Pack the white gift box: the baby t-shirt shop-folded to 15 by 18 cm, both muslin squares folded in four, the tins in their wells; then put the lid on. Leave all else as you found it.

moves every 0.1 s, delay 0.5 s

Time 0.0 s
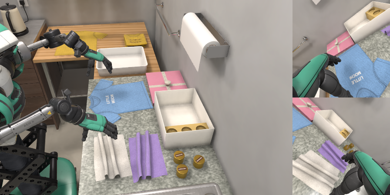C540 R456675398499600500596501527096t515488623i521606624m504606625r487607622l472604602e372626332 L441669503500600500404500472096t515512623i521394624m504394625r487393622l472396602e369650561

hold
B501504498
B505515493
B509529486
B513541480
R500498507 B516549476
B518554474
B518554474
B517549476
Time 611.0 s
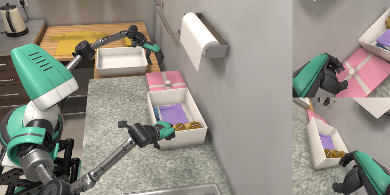C540 R518684399521597515555476580054t515512624i524581626m507581625r490540566l479539560e432683341 L515676539514599499401514508028t515475624i521432626m504431626r487431621l472429609e411668559

R486512480503497501500
R490509486502498501500
R494506491502499500500
R497503496
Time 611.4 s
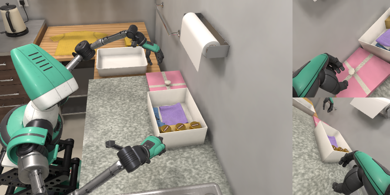C540 R508688385519595524551470581054t515512624i524581626m507581625r490540566l479539560e421689332 L515676539514599499401514508028t515475624i521432626m504431626r487431621l472429609e411668559

hold
hold
hold
Lt500504501i500494501m500498500r500501500
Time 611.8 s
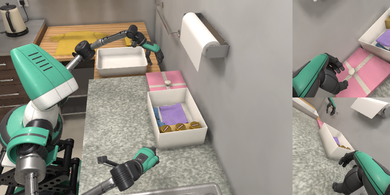C540 R502693378518594529548466581054t515512624i524581626m507581625r490540566l479539560e413692328 L515676539514599499401514508028t515475624i521432626m504431626r487431621l472429609e411668559

Lt500515502i501482502m500489502r501511495l502506499
Lt500527501i502471501m501475502r502527475l505520489
Lt500531498i502471498m502468500r502527458l507532468
Lt500523497i501480497m502474498r502515455l505525459
Lr501504473l501509466
Ll500500481
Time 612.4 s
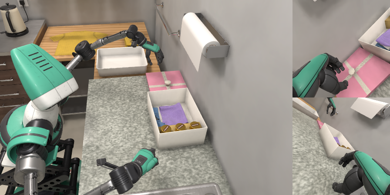C540 R502693378518594530548466581054t515512624i524581626m507581625r490540566l479539560e411693327 L515676539514599499401514508030t515476625i521431626m504431626r487431621l472429609e411668559

Lr500500498
L500500500t500494501i500503501m500502500r500499496l500500496
L502502500t500488501i500509501m500508500
L505504500500500501500t500485501i500512501m500511500l500500499
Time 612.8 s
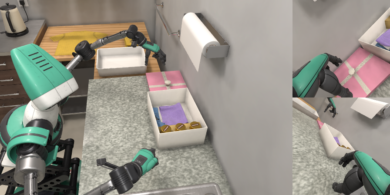C540 R502693378518594530548466581054t515512624i524581626m507581625r490540566l479539560e411693327 L515676539514599499401514508094t515507624i524397625m505399627r490461580l479461579e411668559

L509508501t500488500i500510500m500511500
L512511501500499502500t500496500i500509499m500511500
L514513501500499502500t500498500i500503500m500506500
L516515501500499502500t501485499i500504500m500505499r500500499l501500499
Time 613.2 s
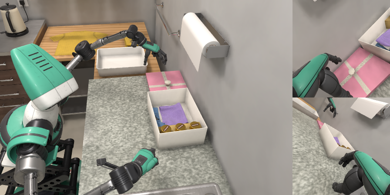C540 R502693378518594530548466581054t515512624i524581626m507581625r490540566l479539560e411693327 L515676539514599499401514508096t515511623i523395625m506394626r490461569l479461561e411668559

L516516501501499503500t500496500i500501500m500502500r499500500l501500500
L516516501501499503500t500495500i500502500m500504500r500500499
L516516500500499503500t500505500i500502499r500500501l500500501
L516517500500499503500
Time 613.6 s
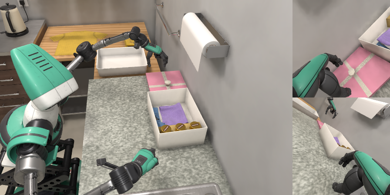C540 R502693378518594530548466581054t515512624i524581626m507581625r490540566l479539560e411693327 L519679539512599499401512507071t515495624i523410626m506408626r490460566l478461559e414669557

L517516500501499504500t500503500
L516517501501499504500i501500500
L513518500
L510518500500500501500r500500499
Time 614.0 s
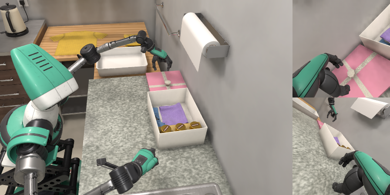C540 R502693378518594530548466581054t515512624i524581626m507581625r490540566l479539560e411693327 L526686540507600500400507506060t515488624i523413626m506413625r490460566l479461559e421671552

L507518500
L505517500
L502513500
L501508500
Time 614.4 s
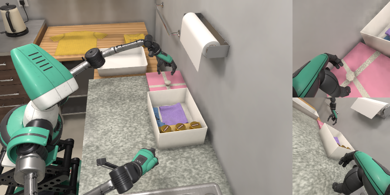C540 R502693378518594530548466581054t515512624i524581626m507581625r490540566l479539560e411693327 L533694540501600500400501505061t515491624i523415625m506415625r490460567l479461560e429673543

L500504500
hold
hold
hold
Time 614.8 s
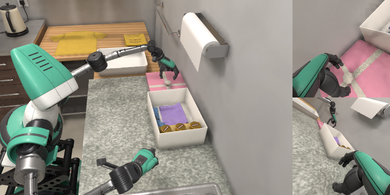C540 R502693378518594530548466581054t515512624i524581626m507581625r490540566l479539560e411693327 L536702540500600500400500505062t515492624i524415625m506415625r490460566l479461560e432677541

hold
hold
L499499501
hold
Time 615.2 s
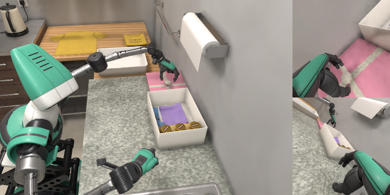C540 R502693378518594530548466581054t515512624i524581626m507581625r490540566l479539560e411693327 L537704540500600500400500505062t515492624i524415625m506415625r490460566l479461560e432678542

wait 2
L500502500
L500505500
L499508500
L499510500
L499511500e498500505
L500510500
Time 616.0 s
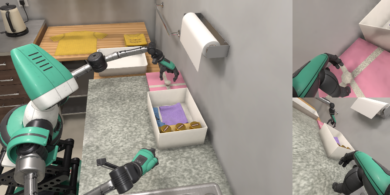C540 R502693378518594530548466581054t515512624i524581626m507581625r490540566l479539560e411693327 L537704540500600500400500505062t515492624i524415625m506415625r490460566l479461560e431678542

L500508500
L500507500
hold
hold
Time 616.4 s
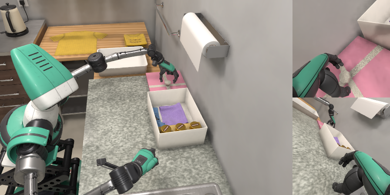C540 R502693378518594530548466581054t515512624i524581626m507581625r490540566l479539560e411693327 L537708540500600500400500505062t515492624i524415625m506415625r490460566l479461560e431679544

hold
Lt500495500i500506500m501505500
L499500500
Lt500495500i500506500m500505500
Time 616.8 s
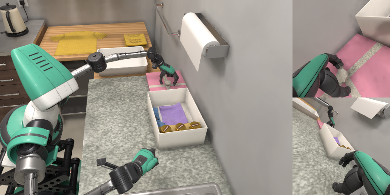C540 R502693378518594530548466581054t515512624i524581626m507581625r490540566l479539560e411693327 L537712540500600500400500505062t515492624i524415625m506415625r490460566l479461560e430680545

Lt500496500i500505500m500505500
Lt500496500i500505500m500505500
Lt500496500i500505500m500505500
Lt500496500i500504500m500505500
Lt500496500i500504500m500505500
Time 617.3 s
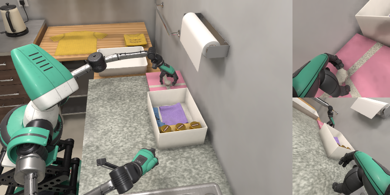C540 R502693378518594530548466581054t515512624i524581626m507581625r490540566l479539560e411693327 L537712540500600500400500505053t515488624i524420625m507419625r490460566l479461560e430680545

Lt500496500i500504500m500505500
Lt500496500i500504500m500505500
Lt499500500i500504500m500502500
Lt500494499i499501500m500503499
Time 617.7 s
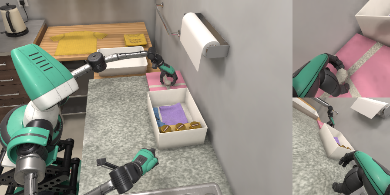C540 R502693378518594530548466581054t515512624i524581626m507581625r490540566l479539560e411693327 L537712540500600500400500505044t515484624i524425625m506424625r490460566l479461560e430680545

Lt501483496i499506498m500507497r500499498l500500498
Lt502472492i498511497m499512495r500500497l501500497
Lt503473492i498513497m499513495r500500497
Lt502477493i498515496m499512496r500500497l501499497
Lr500500497
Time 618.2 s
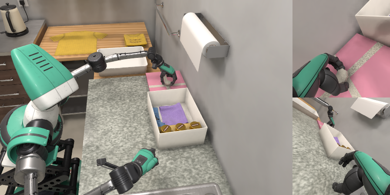C540 R502693378518594530548466581054t515512624i524581626m507581625r490540566l479539560e411693327 L537712540500600500400500505035t515481625i524430625m506430626r490460566l479461560e430680545

Li499515496r500500497l500500498
Lt502477493r500500497l500500498
L499497500l500500498
L499494501r500499497l500499498
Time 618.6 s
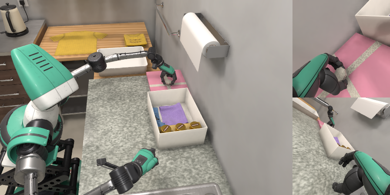C540 R502693378518594530548466581054t515512624i524581626m507581625r490540566l479539560e411693327 L537712540500600500400500505024t515472623i523431625m506434624r490460563l479461557e430680545

L498489501
L498484501
L497480501r499499499l500499499
L495478501
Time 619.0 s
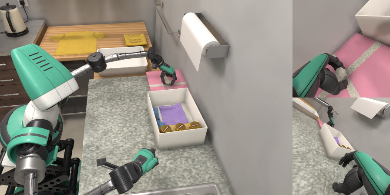C540 R502693378518594530548466581054t515512624i524581626m507581625r490540566l479539560e411693327 L537712540500600500400500505024t515473623i524433625m505435624r490460560l479460554e430680545

L494477501
L494477502r500499499l500499499
L494478501
L493477500
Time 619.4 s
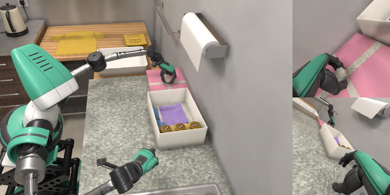C540 R502693378518594530548466581054t515512624i524581626m507581625r490540566l479539560e411693327 L536708540500600500400500504024t515473623i524433624m505435624r490459557l479460552e430678545

L493477500
L493478499500499500500
L494479497
L494481495501499500500
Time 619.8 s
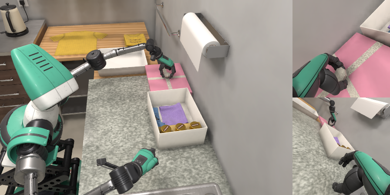C540 R502693378518594530548466581054t515512624i524581626m507581625r490540566l479539560e411693327 L534698541500600500400500505024t515473623i524433624m505435624r490458557l478458552e429675543

L495484495m500509497r500499500
L496488496500499500500
L498493498
L499497499
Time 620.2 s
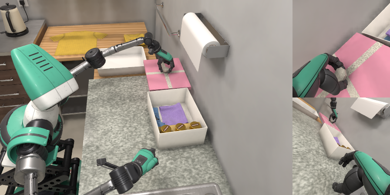C540 R502693378518594530548466581054t515512624i524581626m507581625r490540566l479539560e411693327 L531689541500600500400500504024t515473623i524433624m505435624r490458556l478458551e429671542

hold
hold
hold
hold
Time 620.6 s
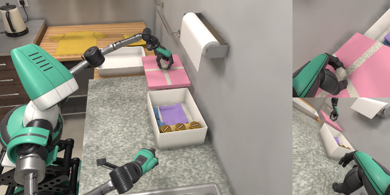C540 R502693378518594530548466581054t515512624i524581626m507581625r490540566l479539560e411693327 L529682539500600500400500503024t514473623i524433625m506435624r490457556l478458551e428668541

R500500501
R499500503 B500498500
R499500504 B500496500
R499500504 B500495500
R499500505 B500494500
R499499507 B500493500
R499499508 B500492500
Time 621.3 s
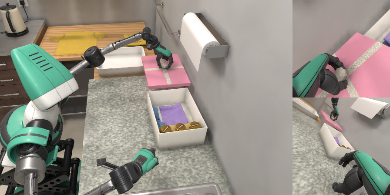C540 R502693378518594530548466581054t515512624i524581626m507581625r490540566l479539560e411693327 L529682539500600500400500502024t514473623i524433625m506435624r490457556l478458551e428668540

R498499509 B500491500
R498499510 B500490500
R498499511 B499489500
R498500512 Lt504476493i497514496 B499488500
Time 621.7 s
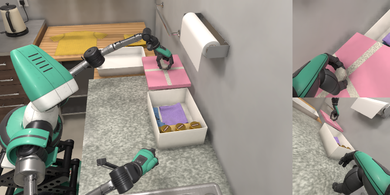C540 R502694378517594530548466581054t515512624i524581626m507581625r490540566l479539560e412693325 L529682537500600500400500502024t514473623i524433625m506435624r490457556l478458551e428668538

R498499513 B500487500
R498499513e503496500 B500486500
R498500514e502496501 B500485500
R498499514500500500500e502498501 B500485500
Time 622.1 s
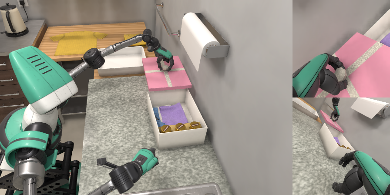C540 R502693378518594530548466581054t515512624i524581626m507581625r490540566l479539560e413693321 L530682533500600500400500502024t514473623i524433625m506435624r490457556l478458551e429668534

R497500515 B500485500
R497500516 B500484500
R498500517 B500483500
R498500516 B499483500
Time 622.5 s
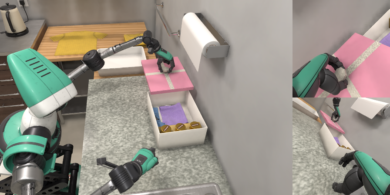C540 R502694378517594529548466581054t515512624i524581626m507581625r490540566l479539560e414692316 L530682527500600500400500502024t516473624i523433625m505435624r490457556l478458551e429668529

R498499516 B499483500
R497498517 Lt502477493i499515496 B500483500
R497499517 B500483500
R498500517 B500484500
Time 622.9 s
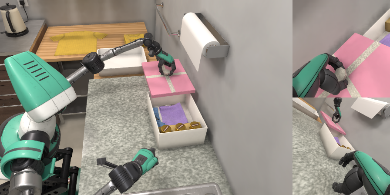C540 R502693378517594529548466581054t515512624i524581626m507581625r490540566l479539560e416692310 L531682522500600500400500502024t516473624i523433625m505435624r490457556l478458551e430668522

R498499516 B500484500
R497499516 B500483500
R497500516 B499483500
R498500515 B499485499
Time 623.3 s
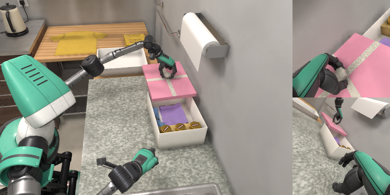C540 R502693378517594529548466581054t515512624i524581626m507581625r490540566l479539560e420691304 L532682513500600500400500502024t516473624i523433625m505435624r490457556l478458551e431668515

R497499515 B500485499
R497499515e505496503 B500485500
R499500513e504495503 L500499500 B500486501
R498499512 B500487500
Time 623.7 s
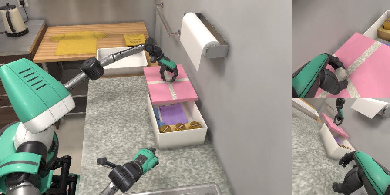C540 R502693378517594529548466581054t515512624i524581626m507581625r490540566l479539560e423691298 L533682506500600500400500502024t515473624i524433625m506435624r490457556l478458551e432668508

R497499513 B500488500
R498500511 B500489500
R499500511 B500490500
R499499510 B500490500
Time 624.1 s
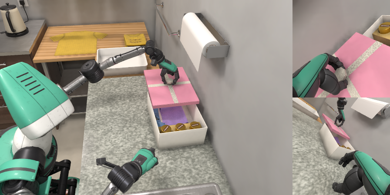C540 R502694378517594529548466581054t515512624i524581626m507581625r490540566l479539560e426690293 L533682499500600500400500503024t515473624i524433625m506435624r490457556l478458551e433668501

R498499508 B500491500
R498499506 B500493500
R499500506 Lt501477492 B499494500
R499500506 B499495500
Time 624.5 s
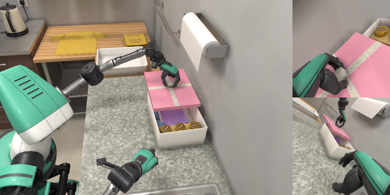C540 R502694378517594529548466581054t515512624i524581626m507581625r490540566l479539560e429689289 L534682494500600500400500503024t515473624i524433625m506435624r490457556l478458551e433668495

R499499504 B500496500
R499499502
R500500501 B500499500
hold
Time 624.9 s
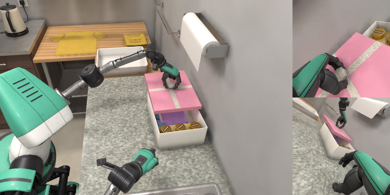C540 R502693377517594529548466581054t515512624i524581626m507581625r490540566l479539560e431688286 L535682490500600500400500503024t515473624i524433625m506435624r490457556l478458551e434668492

hold
hold
Lt504477493
hold
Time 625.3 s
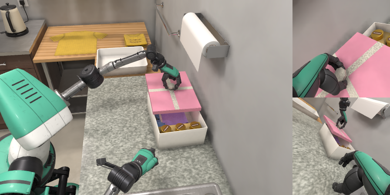C540 R502693378517594529548466581054t515512624i524581626m507581625r490540566l479539560e432688285 L535681488500600500400500503024t514473623i524433625m506435624r490457556l478458551e434668490

hold
L500499496
L501499492
L502499486499499500500
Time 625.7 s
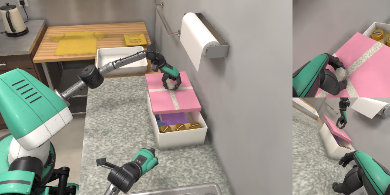C540 R502694378517594529548466581054t515512624i524581626m507581625r490540566l479539560e432688285 L535682488500600500400500503024t514473623i524433625m506435624r490457556l478458551e434668490

L502498482
L502498479499499500500
L503499478
L503500478
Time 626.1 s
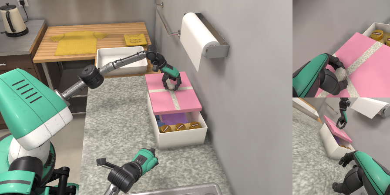C540 R502694378517594529548466581054t515512624i524581626m507581625r490540566l479539560e432688285 L535682487500600500400500503024t515473623i524433625m506435624r490457556l478458551e434668490

L502500478500499500500i497515495
L502500478
L502500479
L502501479
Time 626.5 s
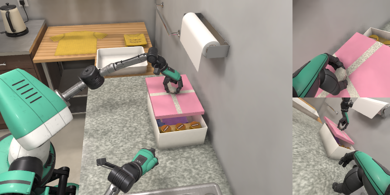C540 R502694378517594529548466581054t515512624i524581626m507581625r490540566l479539560e432688285 L536681480500600499400500501024t515473623i524433625m506435624r490457556l478458551e435667488

L502502481
L501502484m501508498
L501501490e500498496
L500500495e499497498
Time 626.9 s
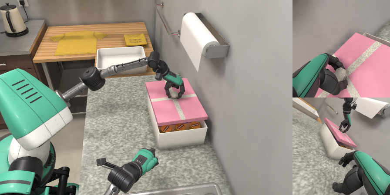C540 R502694378517594529548466581054t515512624i524581626m507581625r490540566l479539560e432688285 L537682471500600499400500500024t515473623i523433624m505436624r490457556l478458551e437667484

hold
hold
hold
hold
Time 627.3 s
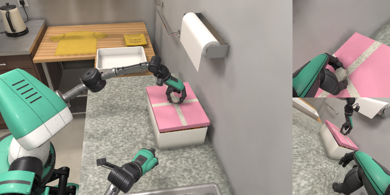C540 R502694378517594529548466581054t515512624i524581626m507581625r490540566l479539560e432688285 L538683462500600499400500500024t515473623i523433624m506435625r490457556l478458551e438667482

L500499500500499500500
hold
L499499499501500500500
hold
L499500498502501500500
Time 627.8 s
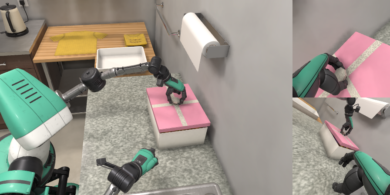C540 R502694378517594529548466581054t515512624i524581626m507581625r490540566l479539560e432688285 L538683461500600499400500500024t515474623i523434624m506435625r490457556l478458551e438666481

hold
L499500498502501500500
hold
hold
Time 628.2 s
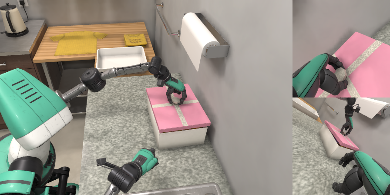C540 R502694378517594529548466581054t515512624i524581626m507581625r490540566l479539560e432688285 L538683461500600499400500499024t515474623i523434624m506435625r490457556l478458551e438666481

hold
hold
hold
L500499499
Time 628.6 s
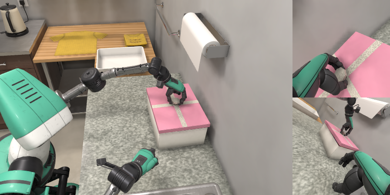C540 R502694378517594529548466581054t515512624i524581626m507581625r490540566l479539560e432688285 L538683461500600502400500501024t515474623i523434624m506435625r490457556l478458551e438666481

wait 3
L499500500
L499501500
L499502500
L499502500
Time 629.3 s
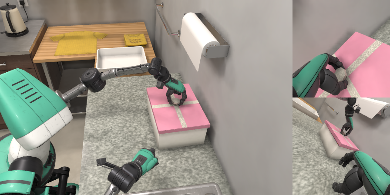C540 R502694378517594529548466581054t515512624i524581626m507581625r490540566l479539560e432688285 L538683460500600502400500501024t515474623i523434624m506435625r490457556l478458551e438666480

L499502500
L500502500500500501500
L500503500
L499503500
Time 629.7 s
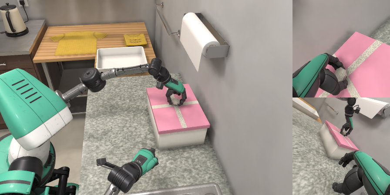C540 R502694378517594529548466581054t515512624i524581626m507581625r490540566l479539560e432688285 L538684460500600502400500501024t515474623i523434624m506435625r490457556l478458551e438666481

L499502501
L499501501
hold
hold
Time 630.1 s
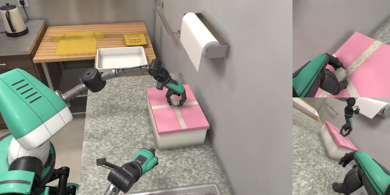C540 R502693378517594529548466581054t515512624i524581626m507581625r490540566l479539560e432688285 L538685460499600502400499501024t515474623i523434624m506436625r490457556l478458551e438667481

hold
L500500501
hold
L499499501
Lt501477493i499514496m499509497
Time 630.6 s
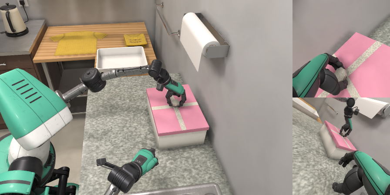C540 R502694377517594529548466581054t515512624i524581626m507581625r490540566l479539560e432688285 L538686460499600502400499501024t515474623i523433624m506436624r490457556l478458551e438667482

L500499501
hold
hold
hold
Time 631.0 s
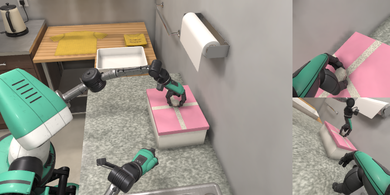C540 R502694378517594529548466581054t515512624i524581626m507581625r490540566l479539560e432688285 L538686461499600502400499501024t515474623i523434624m507436625r490457556l478458551e438667482

L499500500
L499502500
L499503500
L500503500
